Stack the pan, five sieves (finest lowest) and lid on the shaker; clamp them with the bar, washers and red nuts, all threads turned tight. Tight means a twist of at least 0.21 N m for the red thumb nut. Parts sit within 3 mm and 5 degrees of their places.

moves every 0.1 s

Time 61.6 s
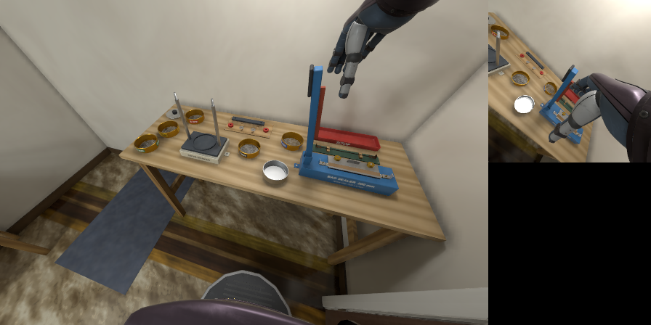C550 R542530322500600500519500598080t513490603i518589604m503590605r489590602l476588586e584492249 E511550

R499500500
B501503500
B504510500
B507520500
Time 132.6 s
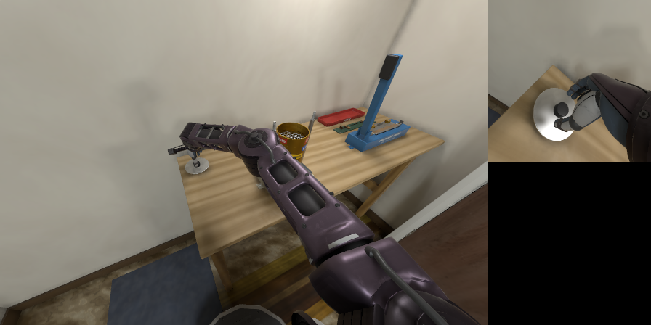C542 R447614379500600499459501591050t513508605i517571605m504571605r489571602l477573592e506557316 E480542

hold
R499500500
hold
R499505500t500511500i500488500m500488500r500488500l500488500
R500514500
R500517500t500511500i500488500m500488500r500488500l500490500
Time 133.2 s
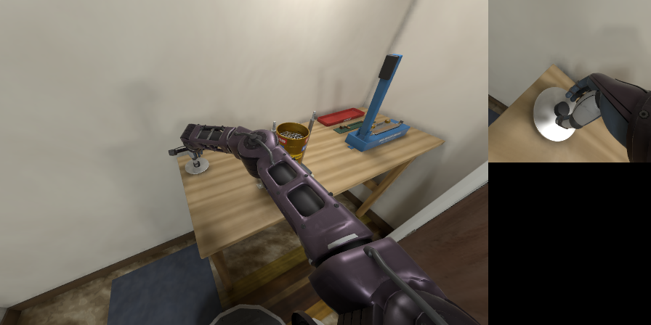C542 R447617379500600500459500591034t513516605i517562606m504562606r489562602l477563592e506558316 E480542

Rt500510500l500494500
R499503500t500504500i500494500m500495500r500495500l500495500
Rt500501499i500498499m500499499r500493500l500493500
Rt500508497i500494498m500497498
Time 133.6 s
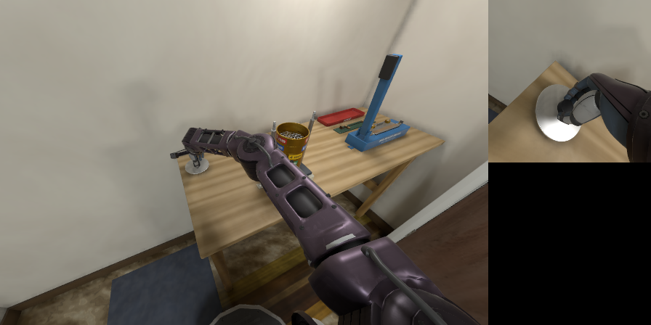C542 R447619379500600500459500591024t513520605i517556606m504556606r489554602l477556592e505560316 E480542

Rt501517495i500491497m500496498
Rt502521493i500489497m500495498
hold
Ri499488497m500494498l500499500
Rm500493498
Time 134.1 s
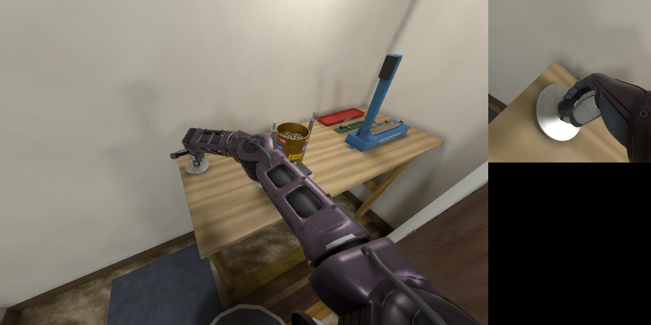C542 R447619379500600500459500591020t513523604i518556605m503557605r489551602l477553592e505560316 E480542

Rt502518494
hold
hold
hold
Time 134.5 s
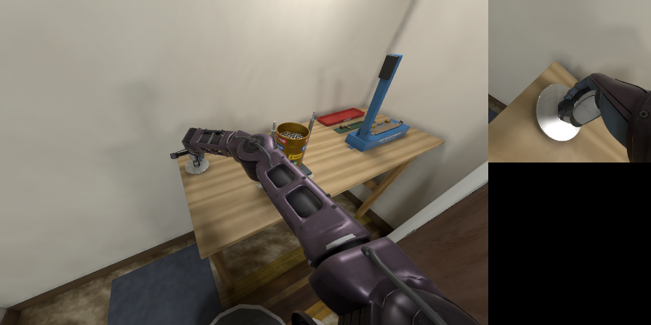C542 R447619379500600500459500591020t513523604i518556606m503556605r489551602l477552592e506560316 E480542

R500492499
R503483499
R513473499
R523466498e544468510
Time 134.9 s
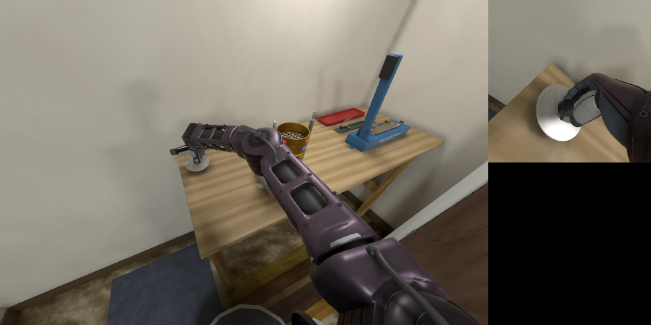C542 R450613379500600500459500591020t513523604i518556606m503556605r489551602l477552592e510555317 E480542

R533461497
R539459495
R542459495
R543459495
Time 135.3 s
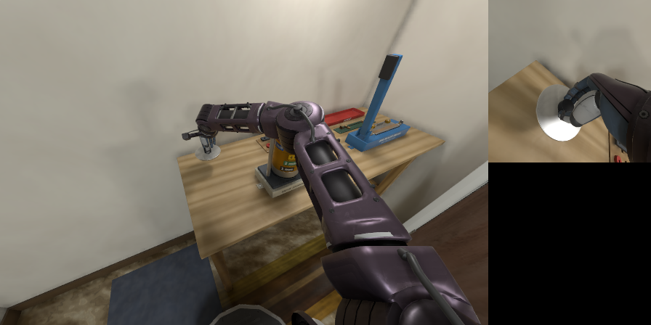C542 R465597378500600500459500591020t513523604i518556606m503556605r489551602l477552592e528542320 E480542

R543460495
R543460494e553480491
R543460494e552482487
R543460494500499500500t500518495i499487496e550487486
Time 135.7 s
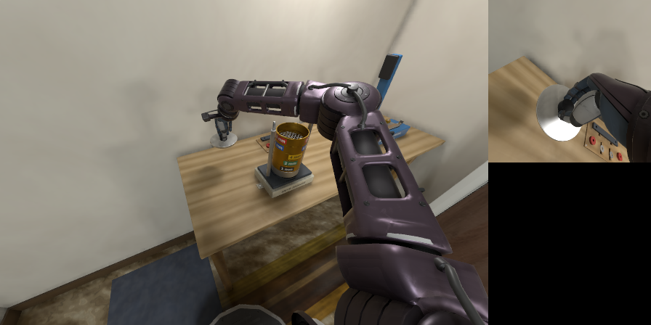C542 R482581376500600500459500591020t513523604i518556606m503556605r489551602l477552592e545533317 E480542

R543460494e548490484
R544461494e545492483
R546464494e544496482
R549468494e543500481
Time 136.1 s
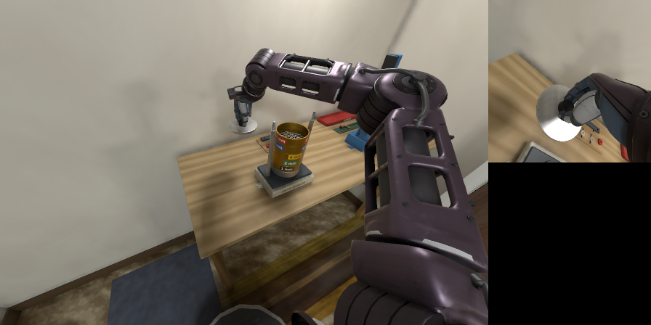C542 R501566375500600501458499591021t512523604i517556606m503556605r489551602l477552592e560528310 E480542

R551474494e542504480
R553478494e541507479
R553484489e542511477
R552489483e543515474
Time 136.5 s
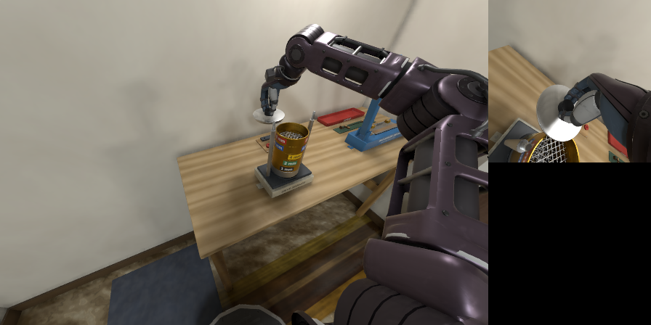C542 R523557372500600500458500591021t512523604i517556606m503556605r489551602l477552592e574528303 E480542

R544498475e542520473
R533506470e538522473
R519512475
R508513485
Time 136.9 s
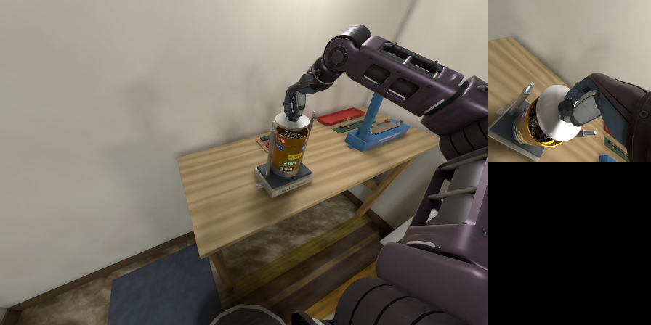C542 R537558362500600501458499591021t512523604i517556606m503556605r489551602l477552592e587534294 E480542

R501509494
hold
R498501499
hold
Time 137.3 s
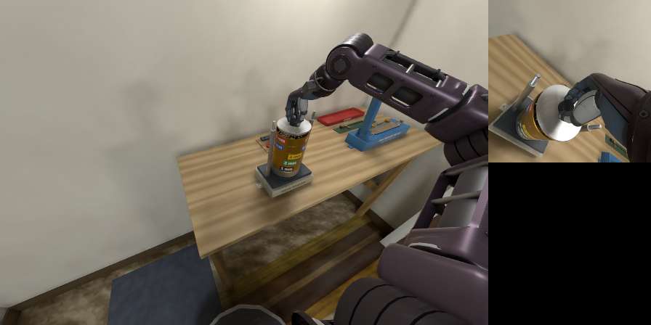C542 R538560361500600500458500591021t512523604i517556606m503556605r489551602l477552592e589536292 E480542

hold
R498501499
R497502499499500501500
R497503499t502519494
R498504499
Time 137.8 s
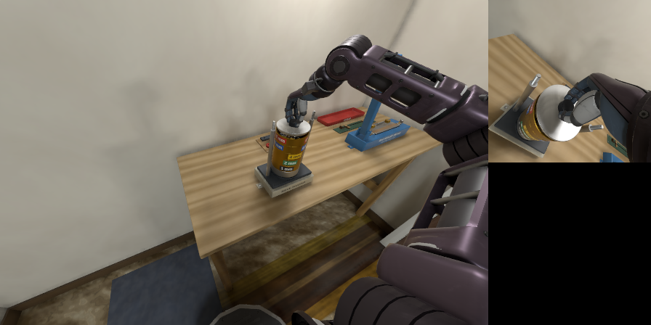C542 R538561361499600499458500591021t512523604i517556606m503556605r489551602l477552592e589536293 E480542

R499506498
R498507498
R498507498
R498506499
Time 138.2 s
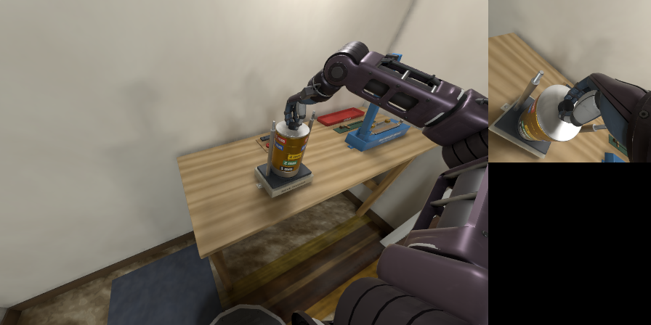C542 R538564361499600499458500591021t512523604i517556606m503556605r489551602l477552592e589537292 E480542

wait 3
Rt501510497i500493498m500497499
Rt500501500i500499500m500499500
R499499499t500498500i500502500m500502500r500502500l500502500
R499497499t500496500i500504500m500504500r500505500l500505500
